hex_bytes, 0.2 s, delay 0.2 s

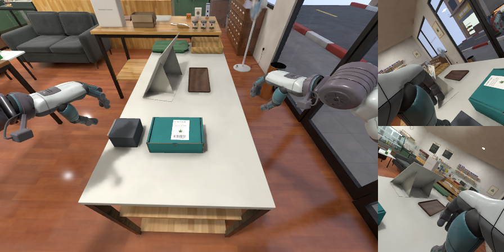R 278 356 473, -15 93 34, -37 -37 85, 44, tips 21 26 153, 30 90 155, 5 90 154. L -309 339 379, 19 90 38, -41 43 -81, 43, tips 21 -26 153, 30 -90 155, 6 -90 154. Base. Head 0 47. Camera 1373, 0 73 68, 100 0 0

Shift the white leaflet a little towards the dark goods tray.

done
